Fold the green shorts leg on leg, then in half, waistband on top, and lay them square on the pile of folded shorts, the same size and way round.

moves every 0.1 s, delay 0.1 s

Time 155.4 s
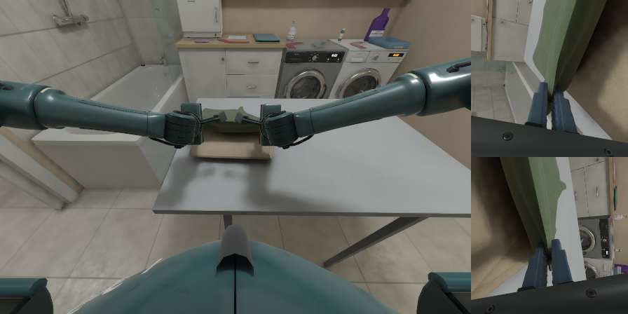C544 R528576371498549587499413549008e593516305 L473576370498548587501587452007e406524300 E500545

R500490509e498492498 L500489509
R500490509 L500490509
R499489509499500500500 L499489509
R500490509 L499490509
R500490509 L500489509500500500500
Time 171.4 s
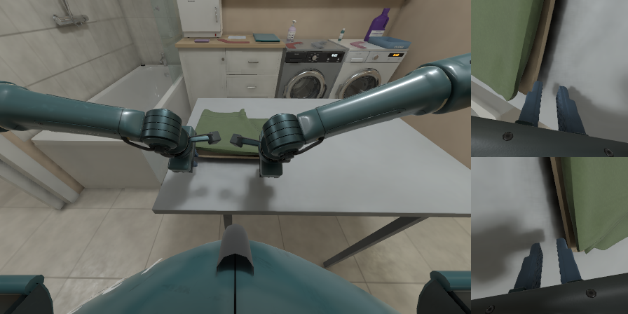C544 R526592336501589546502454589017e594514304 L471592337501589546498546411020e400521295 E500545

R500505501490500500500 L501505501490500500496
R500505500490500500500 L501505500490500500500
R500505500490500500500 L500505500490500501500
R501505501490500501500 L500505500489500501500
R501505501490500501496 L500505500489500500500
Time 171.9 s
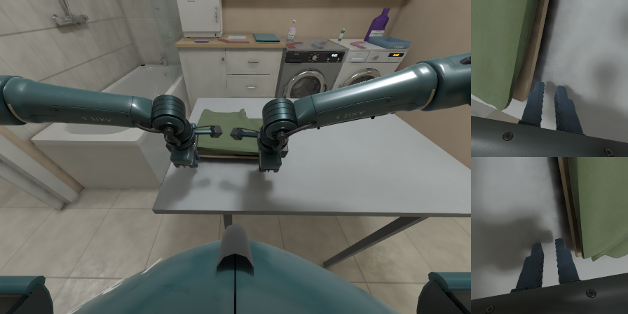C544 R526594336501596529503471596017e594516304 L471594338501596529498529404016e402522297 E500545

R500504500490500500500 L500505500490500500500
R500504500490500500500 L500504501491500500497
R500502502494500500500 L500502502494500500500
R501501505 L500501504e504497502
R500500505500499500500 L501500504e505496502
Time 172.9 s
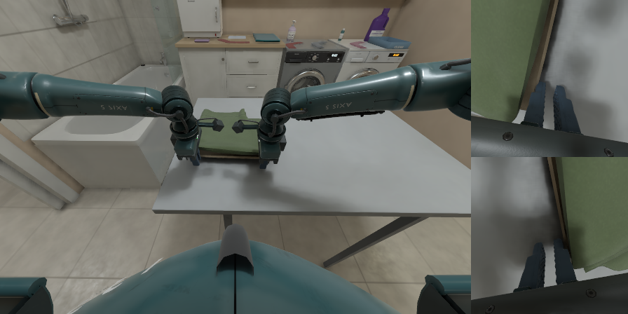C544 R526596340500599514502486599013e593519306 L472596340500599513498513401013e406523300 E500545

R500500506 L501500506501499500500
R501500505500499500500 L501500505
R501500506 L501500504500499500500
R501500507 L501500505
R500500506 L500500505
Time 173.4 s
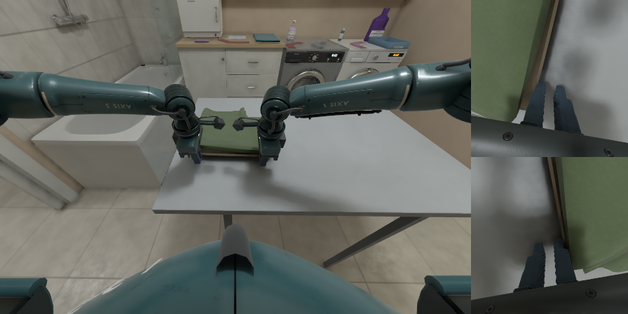C544 R527596343500599514501486599013e592520306 L472596343500599514500514401013e407523301 E500545

R500500505500499500500 L500500504
R500500506 L500500504500499500500
R501500506 L501500505
R501500506 L501500505
R500500505500499500500 L501500504
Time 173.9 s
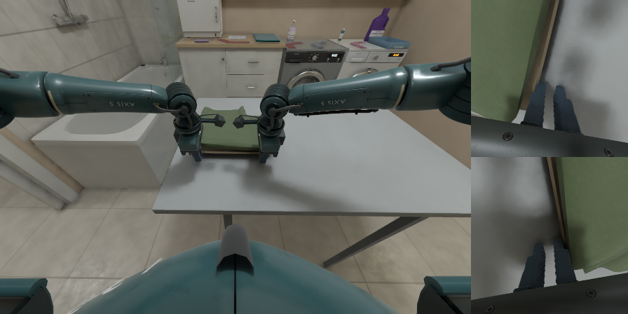C544 R527596346500599514500486599013e592521307 L472596345500599513501513401013e409523302 E500545

R500500503 L500500503
hold
hold
hold
R500498496501500500500 L500498496500499500500
R500497491501499500500 L500496492500498500500
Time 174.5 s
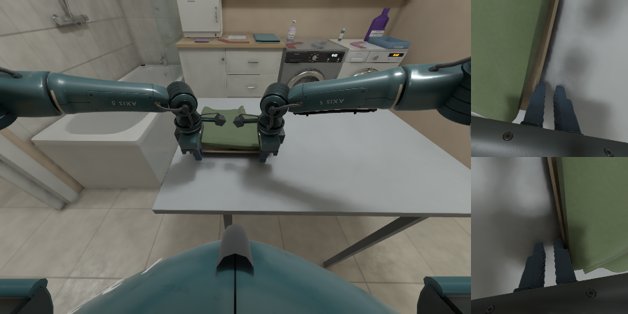C544 R527596347500599514499486599013e592521307 L473596346500599513501513401013e409524302 E500545

R499496488501498500500 L499495489501498500500
R499496489502497499505 L499494490501498500505
R497495492503494498500 L500490495500495499500
R496495495503490498503e497492499 L500486499500492499508
R494495496503487498500 L499485502500491499500
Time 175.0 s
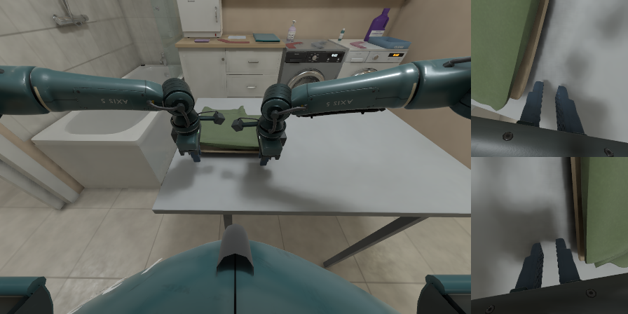C544 R526594342500598517491483598021e593519306 L472592342500599514508514401022e407522300 E500545

R494495496503487497504 L500484502500491498504
R494495496503487497500 L500484502500491498500
R494495497504487497504 L500484502501491499504
R494495497504486497500 L500484502501491499500
R493495496503486497505 L500485503501491498506
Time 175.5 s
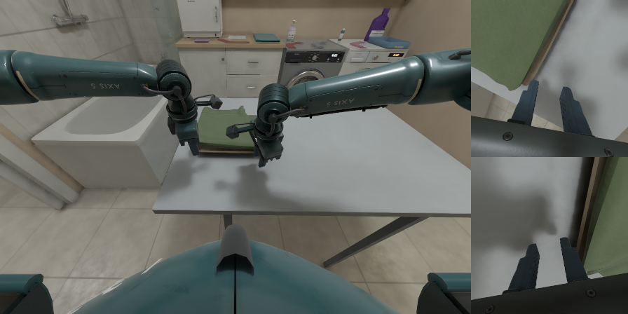C544 R523591340500597524467478592029e591516305 L472584343500599515525515404030e407518299 E500545

R492496498503486496500 L501489510501489498500
R492499500504485494504 L502493518501487497506
R491501501504485493500 L503496522502486497500
R490501501504485493505 L503497523502486496506
R490500501504485493500 L503496523502486496500
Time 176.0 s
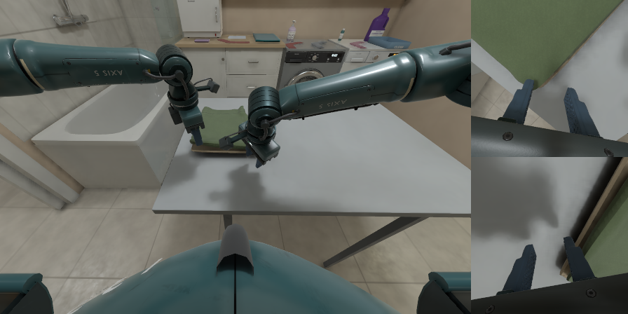C544 R518590339502595530441477577042e587514306 L473579351501598518546516413046e409516300 E500545

R491500501504484493504 L503496523503486497506e511497505
R490500501504484494500 L503496522503487497500
R490500501504484494505 L503495523502487497506
R490500500504485493500 L503496523502486496500
R490500501504485493504e487494501 L503496523503486496506
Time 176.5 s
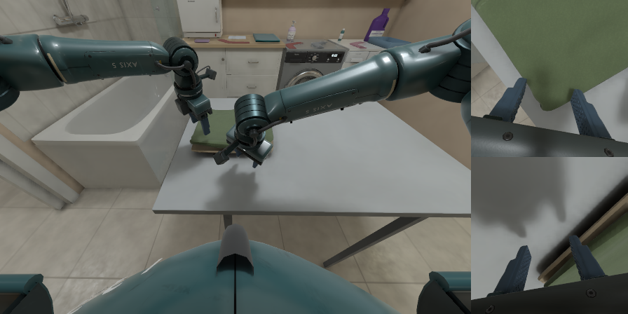C544 R513590340504592538418481554052e581513308 L475577363502598522568515428061e415516303 E500545

R490500501504484494500e488494500 L502495522503486497500
R490500501504484494505 L502495522502486497506
R490500501504485493500 L503496522502486497500
R489500501504485493504 L503496523503487497506
R490500501504484493500 L502496523503487497500
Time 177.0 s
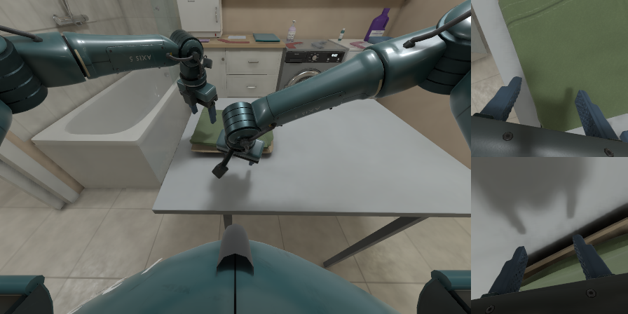C544 R508590340503589546404489527065e574510308 L476574376501596526585513449077e422517306 E500545

R490500500504484494504 L502496523502486496506
R490500500504485494500 L503496522502486496500
R490500501504486494500 L503496520503487497500
R493500500502491496500 L501497513502492498500
R498500500 L500499505
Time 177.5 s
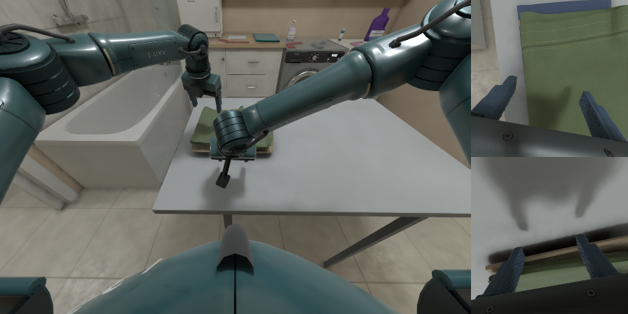C544 R502590340499585553400500499069e569509309 L477572387500595531595509472085e432519309 E500545

R500500500500499500500
hold
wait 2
R499500500 L498500500 B500500499
R498500500 L497500500 B500500498
R496500500500499500500 L495500499500499500500 B500500496
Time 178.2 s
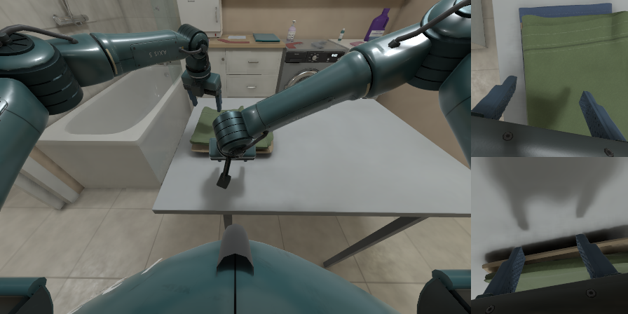C544 R502590341499585553400500498069e569509309 L477572388500595531596509472085e432519310 E500545

R495500500 L493500498500498500500 B500500494
R493500500500499500500 L491500498 B500500492
R492500499500498500500 L489500498500498500500 B500500490
R491500499500497500500 L487500498500497500500 B500500488
R490500499500497500500 L486500497500497500500 B500500487
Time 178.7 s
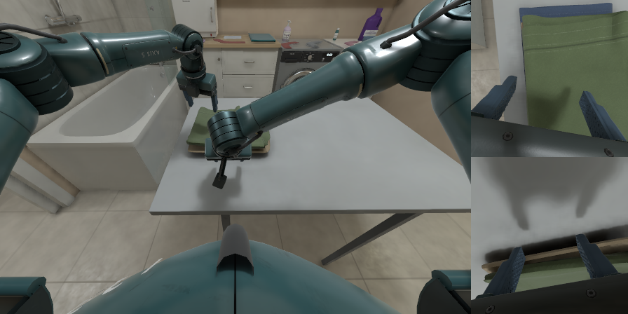C544 R499590340498585553400500496069e567509309 L473572387499595531596509475085e429519309 E500545

R489500499500497500500 L484500496500497500500 B501500486
R487500499500497500500 L482500496500497500500 B501500485
R486500499500497500500 L480500496500497500500 B500500483
R485500498500496500500 L479500495500497500500 B500500481
R484500497500496500500 L478499493500496500500 B500500480
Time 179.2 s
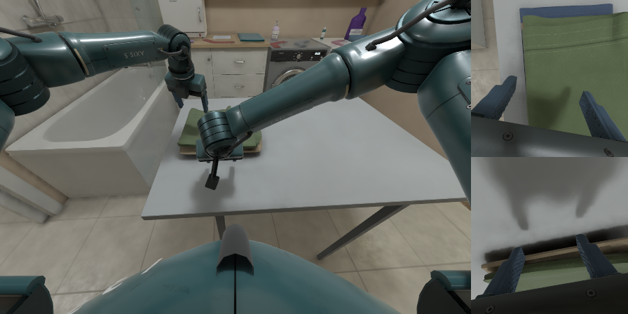C544 R493590340495585552400500490069e562510309 L464572385497595531598509480085e421518306 E500545

R484501497500496500500 L478500493500496501500e485494492 B501500480
R483500497500496500500 L476500493499496501500 B501500479
R482499497500495501500 L476500492500495500500 B500500478
R482500496500495500500 L475501491500495500500 B500500477
R482500495500495500500 L474500490500495500500 B500500476
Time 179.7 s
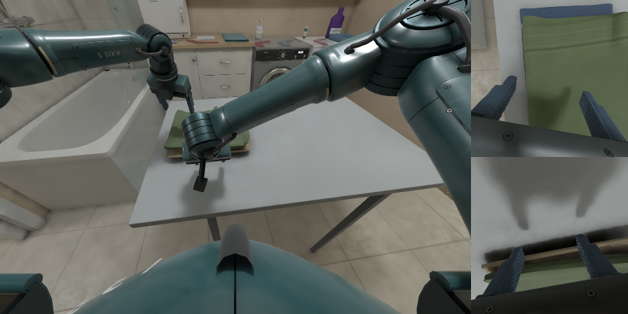C544 R484590338491585552402500482069e556511310 L451572381494595531599510488085e412516301 E500545

R481500495500495500500 L474500490500495500500 B501500475
R481500495500495500500 L474500489500495500500 B501500475
R481500495500496500500 L474500489500495500500 B500500476
R481501494500495500500 L474500489499495500500 B500500476
R481500494500495500500 L475500488499495500500 B500500476
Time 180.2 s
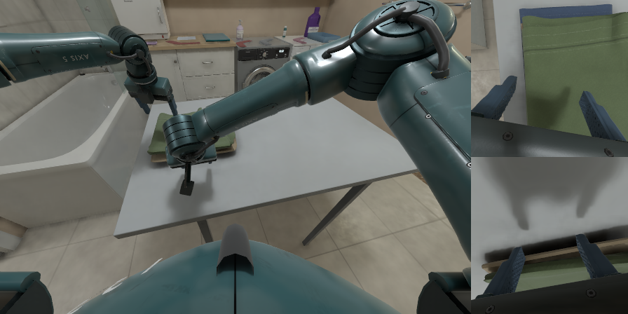C544 R473590336486585551404500473069e549513309 L437572375492595530600510497085e402516294 E500545

R482500494500495501500 L475500487500496500500 B501500475
R482500493500495501500 L475500487500496500500 B501500476
R482500493500495500500 L476500487500495500500 B500501477
R483500493500496500500 L478500487500495500500 B500501477
R484500493500496500500 L478500487500495500500e487499485 B500500478
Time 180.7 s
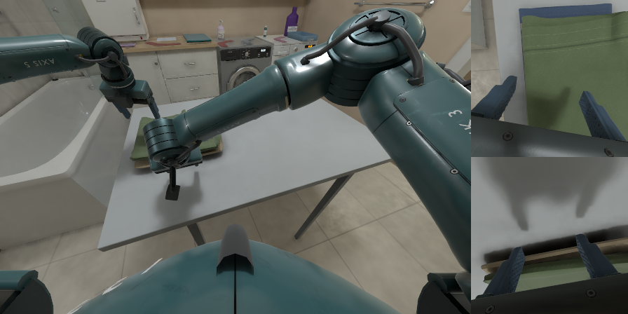C544 R463590332481585549407500465069e543515309 L424572368489595529599509506085e392517286 E500545

R485500493500496500500 L479500488500496500500 B501500479
R486500493500496500500 L481500488500496500500 B501500480
R486500493500496500500 L481501487499496500500 B500500480
R487500494500496500500 L483501488499496500500 B500500482
R488500494500497500500 L485499489500497500500 B500500483
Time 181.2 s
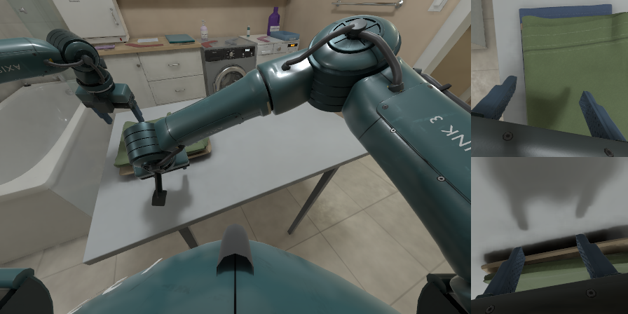C544 R455590328478585548409500458069e537516307 L413572361487595528599509514085e386518279 E500545

R489500494500497500500 L485500490500497500500 B500500485
R491500495500497500500 L486500491500497500500 B500500486
R492500495500497500500 L489500491500498500500 B501500488
R492500496 L491500493500498500500 B501500489
R493500497500498500500 L492500494500498500500 B500500491
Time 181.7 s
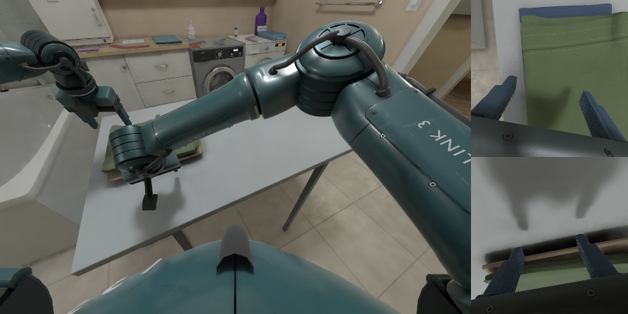C544 R450590325475585546412500453069e533517306 L406572356486595527598509519085e381520272 E500545

R495500497 L494500495 B500500492
R497500497 L495500496500499500500 B500500494
R498500499500499501500 L496500498 B500500496
R498500500 L498500499
R499500500500500500500
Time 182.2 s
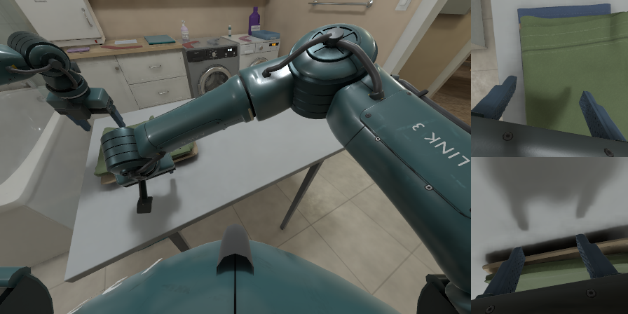C544 R447590324474585546413500450069e532518306 L403572353485595527597509521085e380521270 E500545

R500500499
hold
hold
hold
R499501501 L498501512501498500500
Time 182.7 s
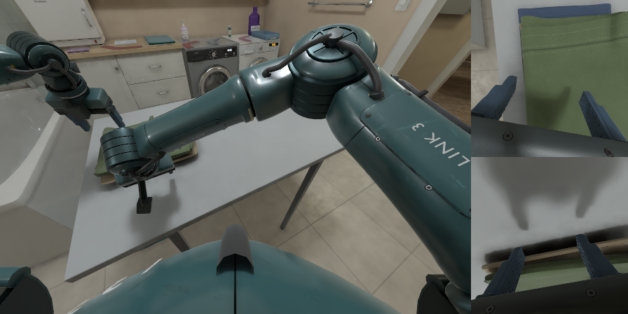C544 R447590324474585546413500450069e531518306 L402572353485595527597509521085e380521270 E500545

R499502501 L496501524502496499500
R499503501 L496502530503495499500
R498503502 L496502530503495499500
R498503502 L496501530503495500500
R499503501 L496502529503495500500
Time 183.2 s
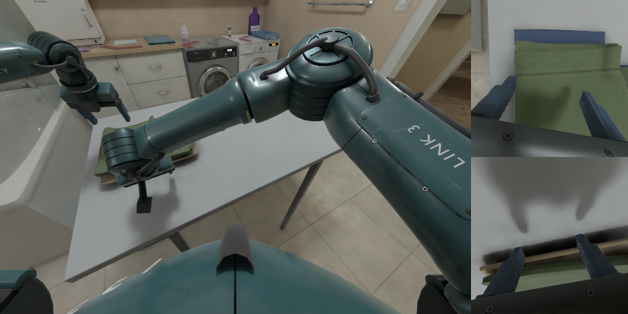C544 R446591325474585546413500450069e531518306 L400573366484594529595507529085e384521277 E500545

R499502501 L496502529503495499500
R498502501 L496501529503495499500
R498503502 L496501529503495500500
R499503502500501501500 L496502529503495500500
R499502502 L496502529503495499500
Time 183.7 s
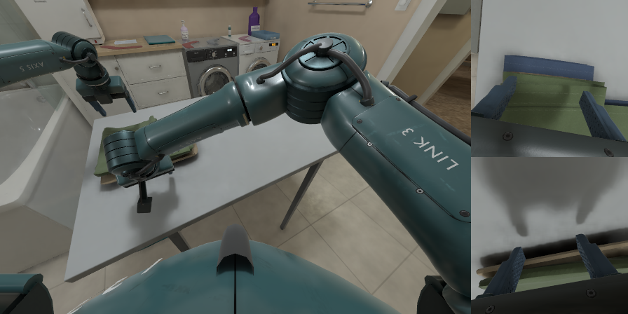C544 R446593325474585546413500451069e530520306 L398574382482593532592505538085e393522289 E500545

R499502501 L496502529503495499500
R498502501 L495502529503495500500
R498503501 L495503528503495500500
R498503502 L496507520
R499502502 L497512512
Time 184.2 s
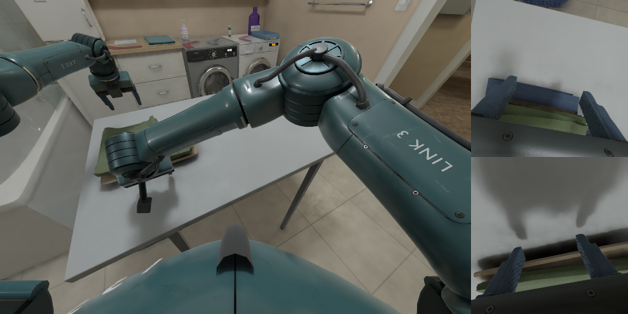C544 R445594326473585546413499451069e529521306 L396576397480592535588501547085e408526301 E500545

R499502502 L497514508
R499503501 L497514508
R499502501 L498512508
R499501501 L498511507
R499501501 L499511504e538517513
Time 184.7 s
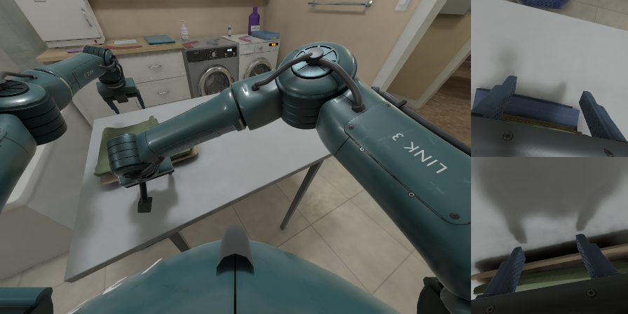C544 R444595327473585546413499451069e529522306 L394582402480591535588501547085e418533308 E500545

R498502502 L499512501e523513508
R498501503 L500512500e500506500
L498511500e486501496
R499501502 L500512500e485501496
R499501503e499505501 L501513499
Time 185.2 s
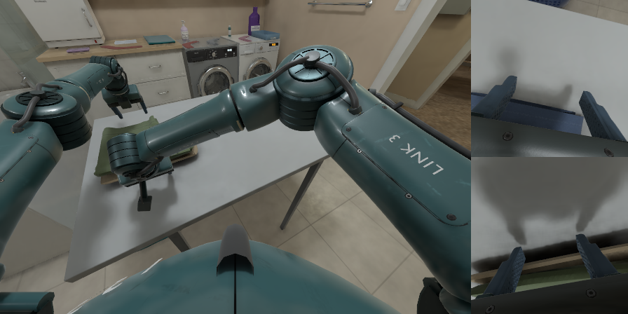C544 R444596328473585546413499451069e528523305 L394589402480591536588501547085e424538310 E500545

R498501502e501508502 L501513499
R498500502e502510503 L500512499
R499500503e503509503 L500512499
R499501503 L500512500
R499501502 L500511500
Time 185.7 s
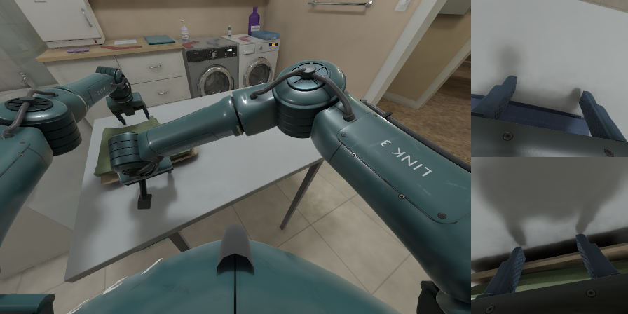C544 R443596329474585546413499451069e529526307 L394596402480591536588501547085e420540309 E500545

R499500501 L501507499
hold
hold
hold
L500499499
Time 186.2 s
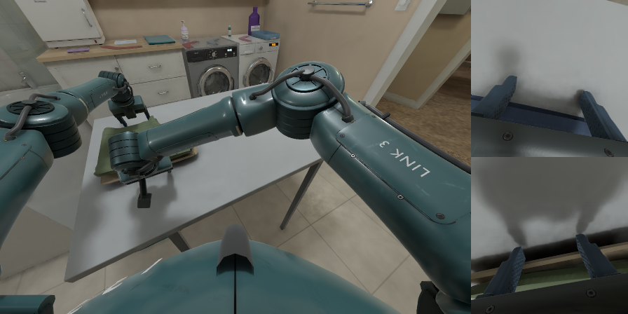C544 R442596330474585546413499451069e528527307 L395598402480591536588501547085e419541308 E500545

L500499496
L500499494
L500500493
L500500494
L501500494
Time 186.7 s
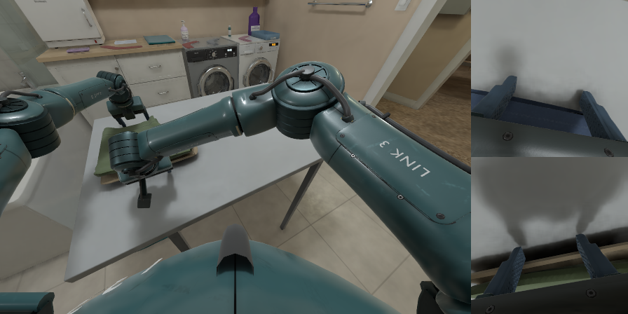C544 R442596330473585546413499451069e528527307 L395598399480591536588501547085e412539305 E500545

L501501495
L501500496
L501500497
L502500497
L502500497
